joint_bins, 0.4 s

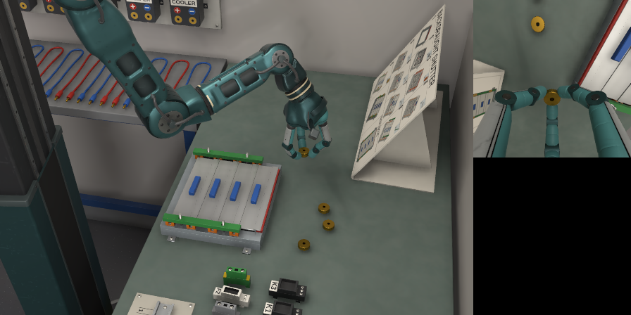R joints -32 13 92 -31 -79 -130, 467 174 93, 1 0 -100, -94 34 -1, 20, tips 0 -18 152, 16 9 151, -16 9 151. Torso joints 829. Base. Camera 419 -914 1022, -8 75 -66, 100 7 -4

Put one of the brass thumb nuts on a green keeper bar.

115 100 168 150 137 84 9 128 128 128 128 128 128 128 128 128 128 128 128 128
